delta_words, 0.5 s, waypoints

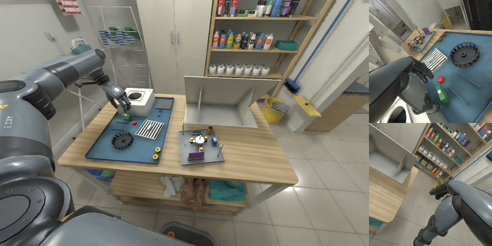R 488 140 133, 0 100 1, 25 -1 97, 96, tips 17 -13 122, 29 106 123, 6 107 125, -18 107 121. L -344 414 528, 1 100 0, -93 1 37, 55, tips 17 -11 124, 27 -82 125, 6 -82 125, -13 -40 67. Base. Head 15 45. Camera 512, 0 71 70, 100 0 0

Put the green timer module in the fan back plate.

R right 0t500500500i500500500m500500500r500500500 L right 9 down 61 near 3 ccw 1 open 1t500500500i500500500m500500500r500500500 B500500500
